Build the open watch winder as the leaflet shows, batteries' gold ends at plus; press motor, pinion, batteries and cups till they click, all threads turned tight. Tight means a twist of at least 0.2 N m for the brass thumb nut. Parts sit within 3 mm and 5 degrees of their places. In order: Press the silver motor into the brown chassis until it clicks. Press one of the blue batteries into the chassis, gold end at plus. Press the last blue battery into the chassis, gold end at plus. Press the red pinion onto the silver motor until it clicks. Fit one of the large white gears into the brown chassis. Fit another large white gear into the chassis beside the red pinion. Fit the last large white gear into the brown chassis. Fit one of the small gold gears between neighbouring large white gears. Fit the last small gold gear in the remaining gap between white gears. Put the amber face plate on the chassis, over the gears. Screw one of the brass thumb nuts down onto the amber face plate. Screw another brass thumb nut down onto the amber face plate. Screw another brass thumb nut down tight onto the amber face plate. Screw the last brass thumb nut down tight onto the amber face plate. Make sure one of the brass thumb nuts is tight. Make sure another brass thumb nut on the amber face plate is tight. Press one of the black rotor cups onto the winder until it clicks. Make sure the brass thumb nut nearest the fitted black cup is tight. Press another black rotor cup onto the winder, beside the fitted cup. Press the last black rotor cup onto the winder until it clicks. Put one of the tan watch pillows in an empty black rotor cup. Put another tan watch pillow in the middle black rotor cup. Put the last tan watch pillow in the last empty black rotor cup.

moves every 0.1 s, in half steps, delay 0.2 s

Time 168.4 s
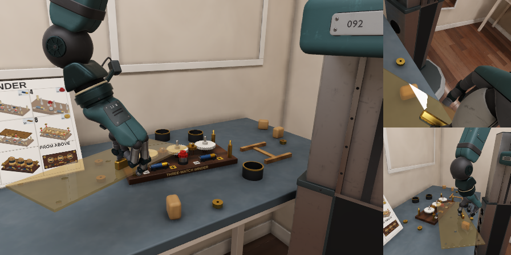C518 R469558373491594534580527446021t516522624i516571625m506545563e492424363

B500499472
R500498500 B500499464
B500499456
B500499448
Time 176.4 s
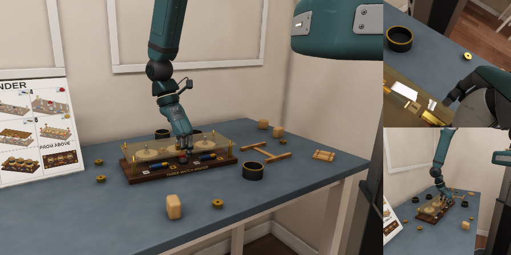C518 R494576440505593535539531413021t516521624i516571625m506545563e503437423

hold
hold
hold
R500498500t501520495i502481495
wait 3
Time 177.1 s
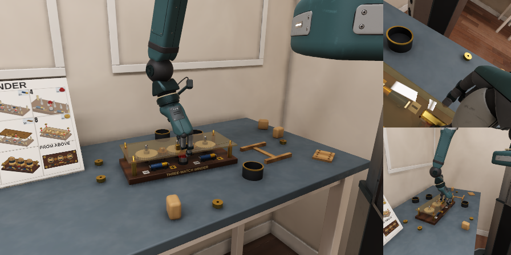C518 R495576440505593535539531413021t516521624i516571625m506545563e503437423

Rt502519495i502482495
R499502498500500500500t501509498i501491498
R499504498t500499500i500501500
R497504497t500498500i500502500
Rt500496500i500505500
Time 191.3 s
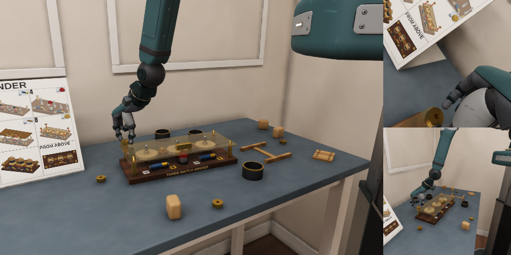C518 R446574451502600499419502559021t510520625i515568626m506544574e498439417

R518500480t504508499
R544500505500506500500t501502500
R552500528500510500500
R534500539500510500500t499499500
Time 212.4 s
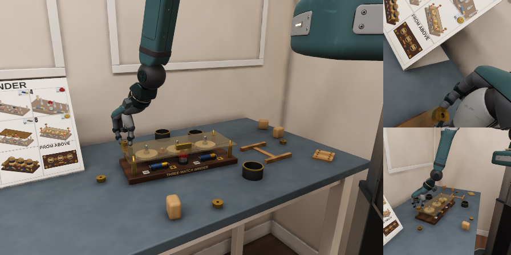C518 R448575450501600499420501559010t513529625i517563626m506545569e498439418

Rt497497500i504503500
Rt490501500i510499500
Rt486505500i514495500
Rt487507499i512493499
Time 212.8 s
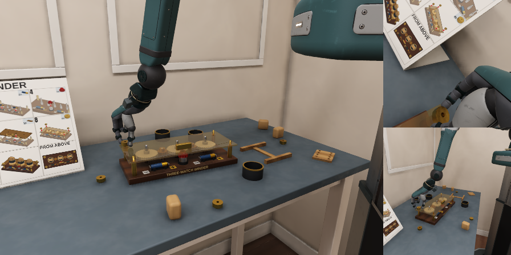C518 R449575450501600499420501559016t513525625i518568626m506545570e498439418

Rt495509500i505492499
Rt503511500i497490498
Rt509513499i493487497
Rt512508499i494490497
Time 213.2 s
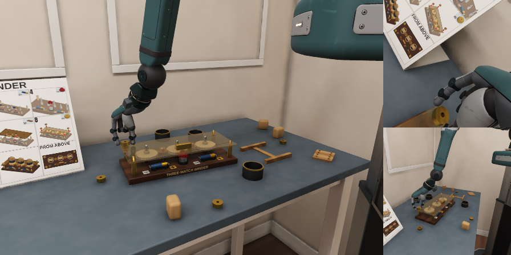C518 R449575450501600499420501559004t500533625i530560625m506545570e498439418

hold
Ri495491497
Rt511508498i495491496
Ri494491496
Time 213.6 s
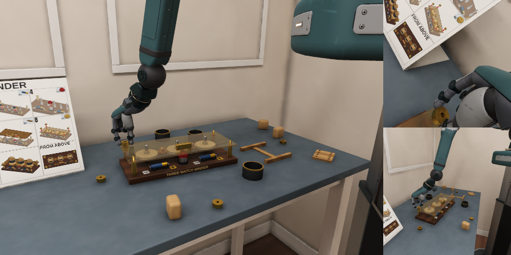C518 R449575450501600499420501559002t503535625i527558626m506545570e498439418

Rt512509498i494491496
Rt513510497i494491496
Ri495490496
Rt513511497
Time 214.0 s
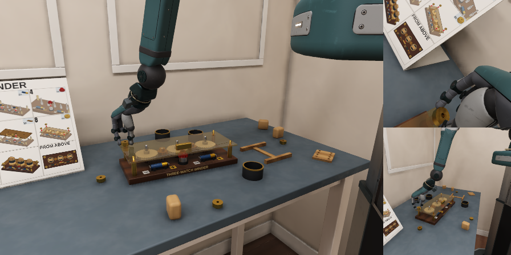C518 R448575450501600499420501559005t505532624i523561626m506545570e498439417

Rt506498500i497502500
Rt506496500i499504500
Rt504495500i500506500
Rt500497500i502503500
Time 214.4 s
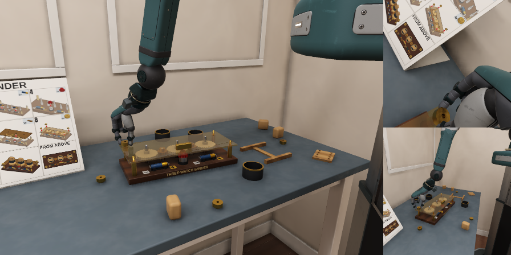C518 R448575449501600499419501559010t509529624i518564626m506545570e498439417

Rt494500500i506500500
Rt489504500i510496500
Rt488506500i511494500
Rt493507500i506493499
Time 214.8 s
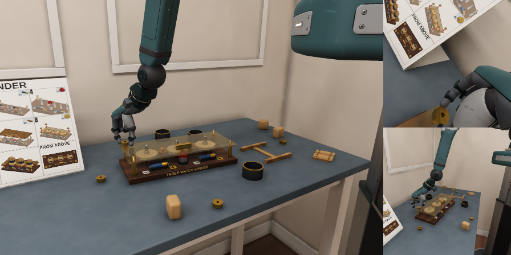C518 R449575450501600499420501559015t508526624i522567626m506545570e498439418

Rt501509500i500491499
Rt508512499i494488497
Rt511513498i493487496
Rt511508499i494490497
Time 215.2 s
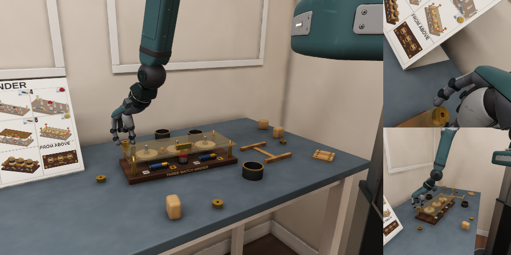C518 R449575450501600499420501559002t500534625i530559625m506545570e498439418

Ri495491497
hold
Rt512508499
Ri496491496
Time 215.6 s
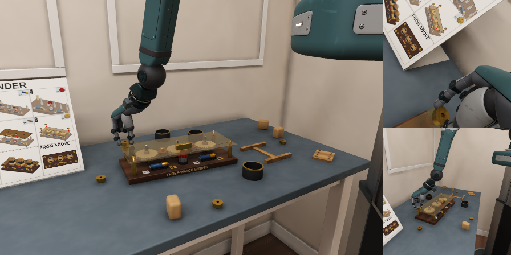C518 R448575450501600499420501559002t501534624i526559626m506545570e498439417

Rt513508499
Ri495491496
Rt513509499
hold
Rt503498500i501501500
Rt501495500i503504500
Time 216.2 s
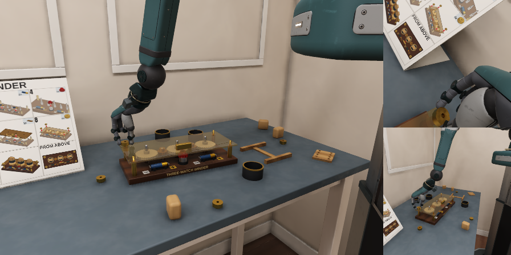C518 R448575450501600499419501559004t502533624i523561626m506545570e498439418

hold
Rt498498500i503501500
Rt497501500i504499500
Rt496503500i505497500
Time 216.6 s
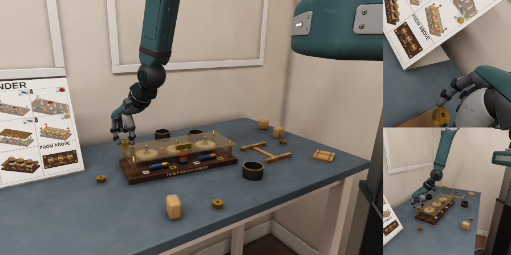C518 R449575450501600499420501559010t503529624i527564626m506545570e498439418

Rt497505500i503496499
Rt501506500i499494499
Rt507510500i495490498
Rt510512499i493487497
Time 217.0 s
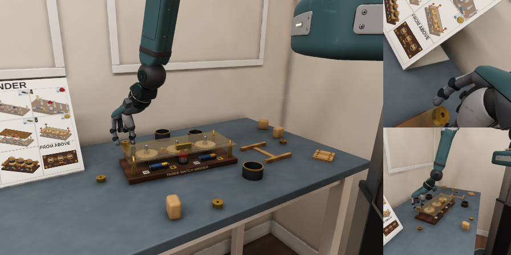C518 R449575450501600499420501559004t499533624i531560625m506545570e498439418

Rt512508500i494490498
Ri495491497
hold
Rt511508499
hold
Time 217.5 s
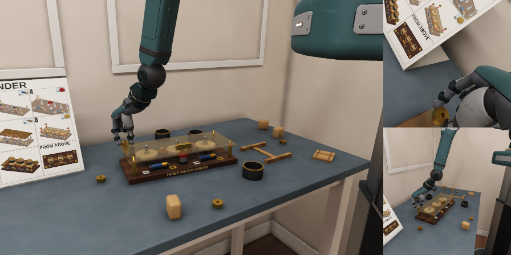C518 R448574450501600499420501559002t502534625i528558626m506545570e498439418

Ri495491497
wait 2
Ri496491496
Rt508512498i496490496
Rt503506499i499496498
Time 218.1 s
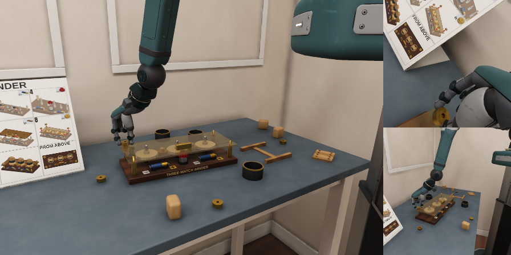C518 R448574449501600499419501559004t504533625i526559626m506545570e498439417

Rt498499499i503502499
Rt498497500i504504500
Rt501495500i500506500
Rt506494500i494506500
Rt511495500i489506500
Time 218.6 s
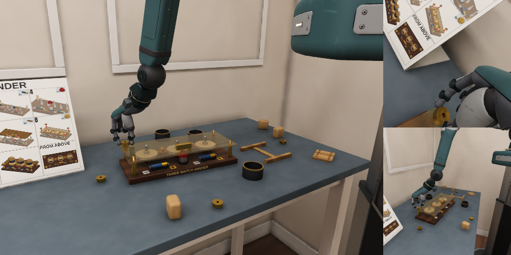C518 R449575450501600499420501559007t502531625i528562625m506545570e498439418

Rt511496500i489504500
Rt499501500i501500500m500500501
Rt502499500i497500500m500499504
Rt503499500i497500500
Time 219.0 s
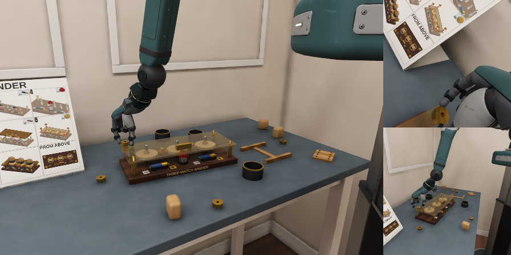C518 R449575450501600499420501560016t513525625i517568625m506545570e498439418

Rt505508500i495498500
Rt503507500i498496500
Ri500495500
Ri500498500
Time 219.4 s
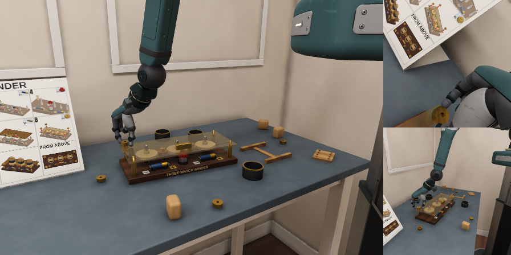C518 R449575450501600499420501560012t514528625i515567626m506544574e498439418

Rt501508498i501494499
Rt501513496i501490497m500500497
Rt502515495i502487496
Rm500500497
Rt502514496m500500497
Ri501489497m500500497
Rm500500497
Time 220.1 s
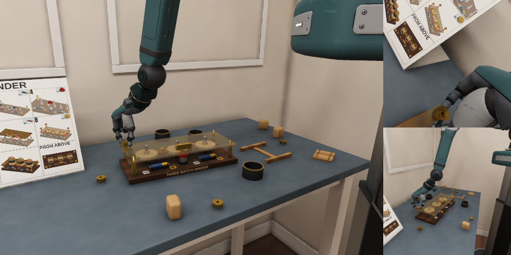C518 R449575450501600499420501559009t514530625i516565625m507544570e498439418

hold
Rm500500497
hold
hold
Rt503514496m500500497
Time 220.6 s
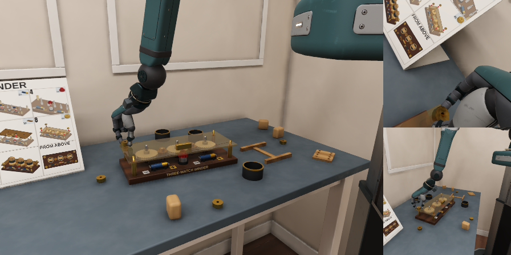C518 R449575450501600499420501559010t514530625i515565625m507544566e498439418

hold
hold
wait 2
Rt501507498i501493498m500500501
Rt500496500i500504500m500500502
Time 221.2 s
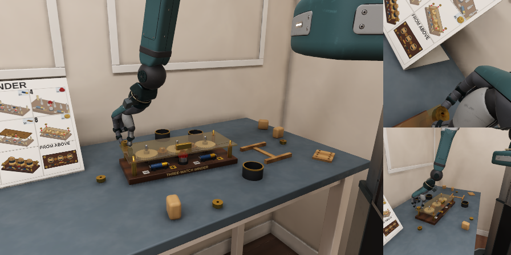C518 R449575450501600499420501559010t514529625i515565625m507544563e498439418

Rt499496500i502505500m500500503
Rt493498500i506503500m500500503
Rt488502500i512498500m500500503
Rt485506500i513494500
Rt490508500i510492500m500500502
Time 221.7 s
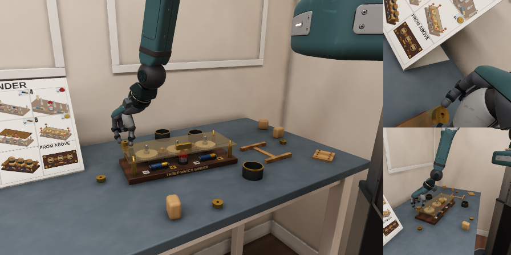C518 R449575450501600499420501559015t508526625i521569625m507544567e498439418

Rt498510499i503491499
Rt506512499i496489498
Rt510513499i493487497m500500501
Rt511507500i494491498
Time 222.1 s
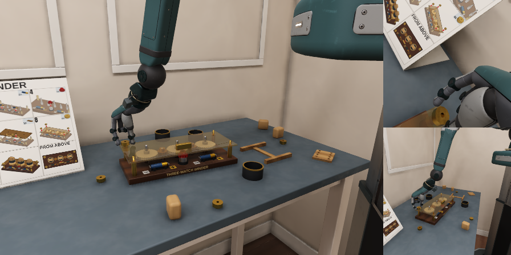C518 R449575450501600499420501559000t500536624i529559625m507544568e498439418

Ri495492497
Rt512507500m500500501
Rt512507499i495492496
Rt513507498
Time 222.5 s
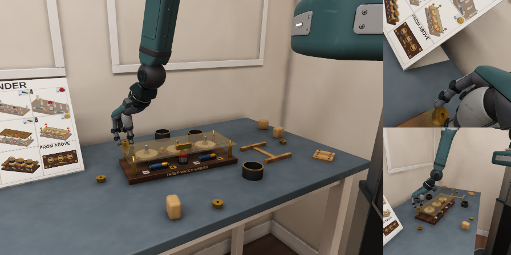C518 R448575450501600499420501559000t500536624i527559625m507544569e498439417

Rt514508498i494492496
Rt514508498
Rt515509498i495492496
Ri496491497
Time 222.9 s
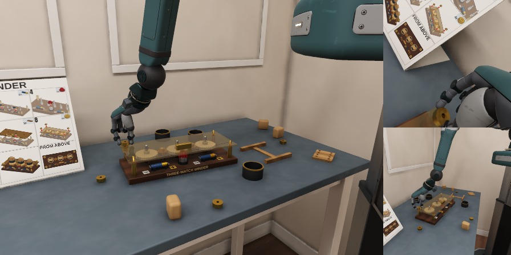C518 R448575449501600499419501559003t501534624i523561625m507544570e498439417

Rt507496501i498503500
Rt506493501i500506500
Rt505492501i501506500
Rt500497500i503503500
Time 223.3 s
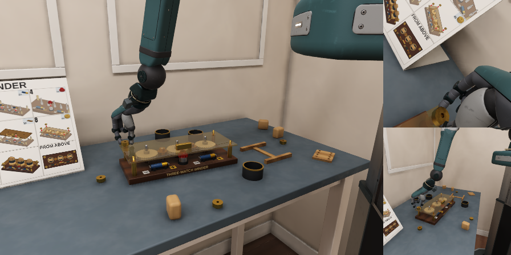C518 R448575450501600499420501559009t505530624i520565625m507544570e498439418

Rt494501500i507499500
Rt491505500i510495500
Rt491507500i509494500
Rt497508500i504493500
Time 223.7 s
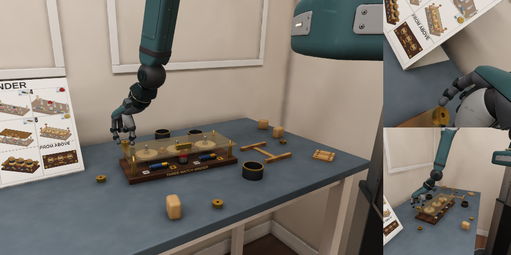C518 R449575450501600499420501559011t502528624i527566625m507544570e498439418

Rt504510500i497491499
Rt510512499i493488497
Rt512508500
hold
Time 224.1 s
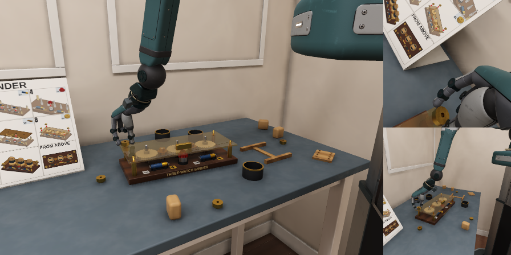C518 R449575450501600499420501559000t501537625i529558625m507544570e498439418

Ri496492498
Ri495492497
Rt511507499
Ri495492497
Rt513507499i496493497
Ri496493497
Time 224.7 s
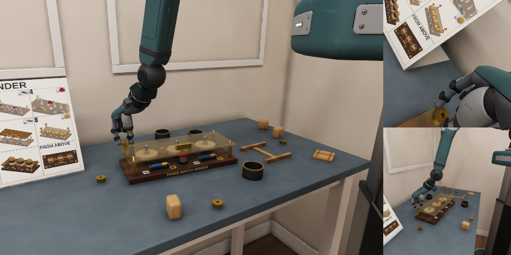C518 R448575449501600499419501559000t501536624i526559625m507544570e498439417

Rt513508499
Rt511510498i497491496
Rt508505499i498496498
Rt504497501i500503500
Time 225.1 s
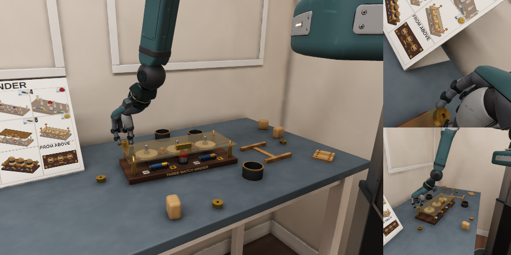C518 R448575449501600499419501559001t500535623i524560625m507544570e498439417

Rt502493502i502507501
Rt504493502i501507501
Rt507494500i497506500
Rt509495500i493504500
Rt509496500i491503500
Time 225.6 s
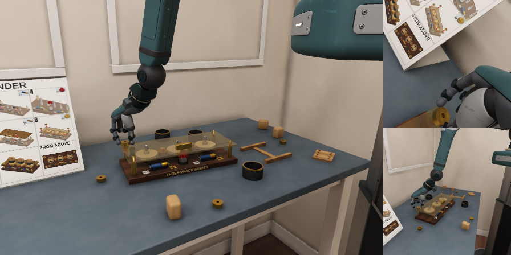C518 R448575450501600499420501559011t503529625i525566626m507544570e498439418

Rt499500500i501500500
Rt502499500i498500500m500500503
Rt504499500i497500500m500500504
hold
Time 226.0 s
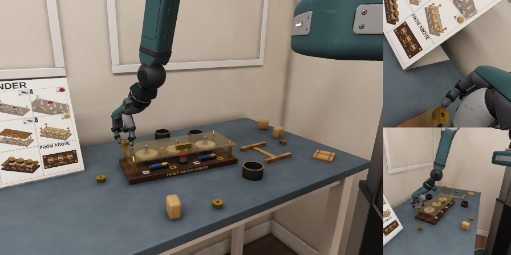C518 R449575450501600499420501559016t510526625i519569626m507544570e498439418

R500500500504492499500
R499500498513482498500
R499500496518474495500
R499500496521472494500
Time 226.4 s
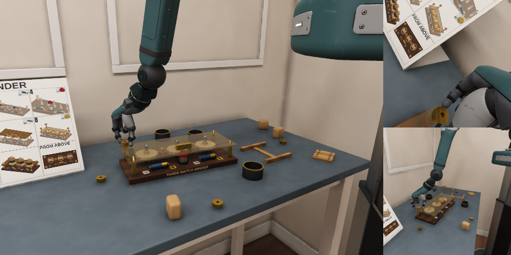C518 R449575450502600502417500556017t515524625i515570626m507544574e498439417

R499500496521474494500
R500500494518476495500
R501500496514482496500
R501500498507492498500
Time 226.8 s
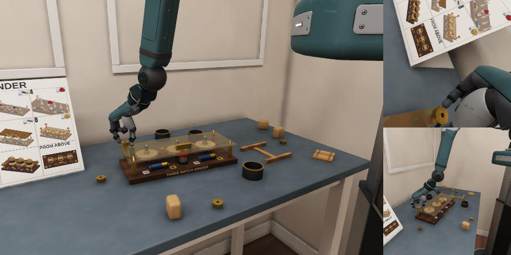C518 R448574449504598518408497539017t515524625i515570626m507544574e497439416

R500500500
R500500500500500500500
Rt500503500i500498500
Rt500507500i500494500
hold
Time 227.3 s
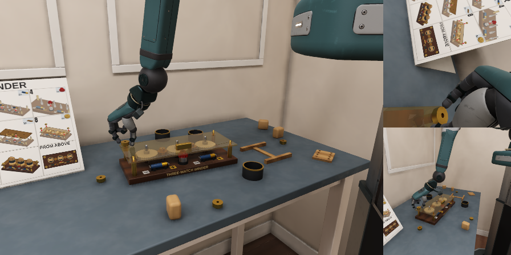C518 R448574449504597523406496533017t515525625i515570626m507544574e497439416

Rt500506500i500494500
Rt500502499i500498499
Rt501516495i502485495m500500499
Rt503529489i505473489m500500497
R500500500t505537483i507466483
Rt504536484i506466484m500500497
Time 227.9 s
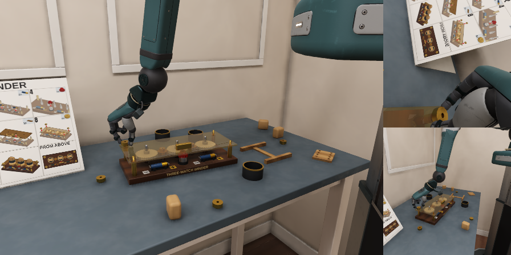C518 R449575449504597522406497533009t515530625i515564625m507544573e497439416

Rt503535484m500500497
Rm500500497
Rm500500497
hold
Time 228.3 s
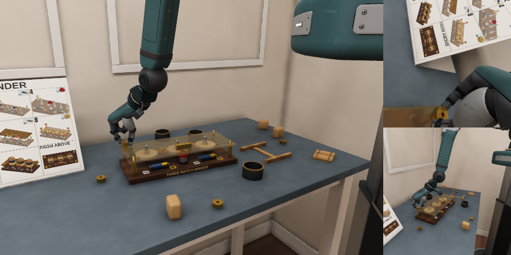C518 R449575449504597522406497533007t515531624i515563625m507544569e497439416

Rm500500497
R500500500495506503500
R499500502488516505500m500500497
R499498504483524508500
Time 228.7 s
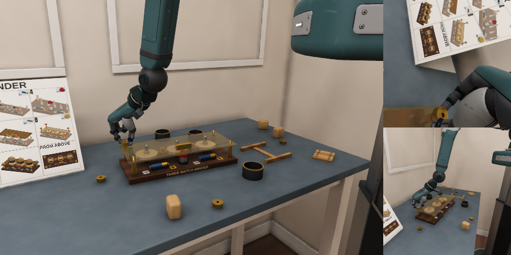C518 R449575449504598521406496535007t515531624i515564625m507544566e497439416

R501498504481528509500
R501500504482528511500t506535484m500501498
R503500505485526510500
R503498505485524510500
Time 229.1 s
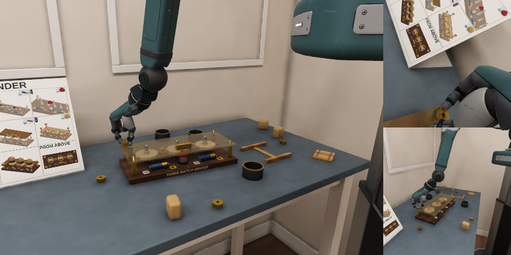C518 R448575449500600507415496552007t511531624i515563625m507544563e498439417

R503500505485524510500t510535484i506467484
R505500506486526513500
R505500506488526513500
R505500506487526515500t514535484
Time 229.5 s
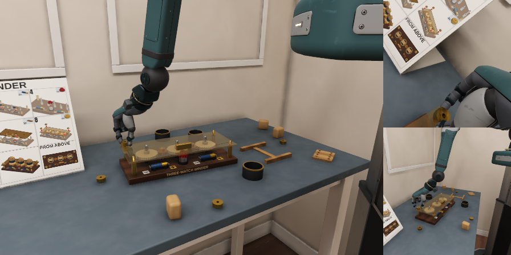C518 R448575449492600497426496567007t509532624i517563625m507545562e498440418

R507500504485528516500
R507502504485528516500
R507502504487526517500t517534484
R507500504492520514500
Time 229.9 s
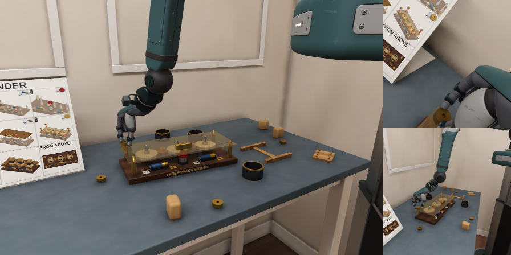C518 R448575449480597489441497581006t507532623i517563625m507545562e499440419

Rt518534484
hold
Rt519534484
Rt518533485i504468484
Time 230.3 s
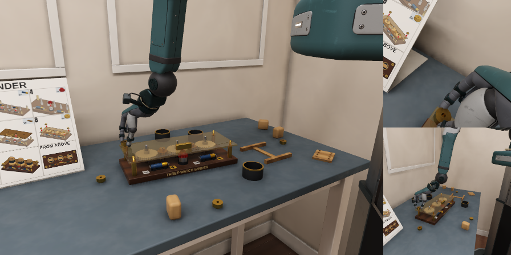C518 R449574449473595487448496585006t507533623i518563625m507545562e499441419

Rt510516495i501484494
Rt499500500i500501500
Rt500498500i500502500
Rt500496500i500504500
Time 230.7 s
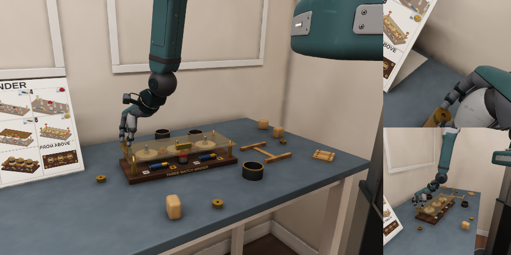C518 R449574449473595487448496585007t507532623i518564626m507545562e499441419

Rt503491500i499506500m500499503
Rt507491501i498507500m500498507
Rt507495501i498503500m499499509
Rt505499501i498499500m499499507
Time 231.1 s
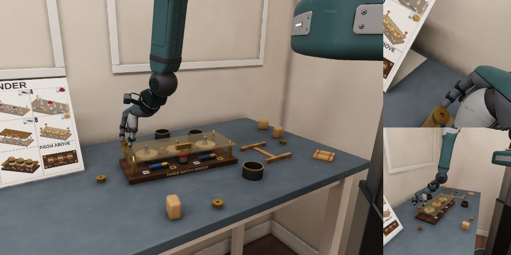C518 R449575450473595487448496586018t509524624i517570626m507544565e499441420

Rm499500505
Rm500500502
Rt501501500m500501502
R500500500
hold
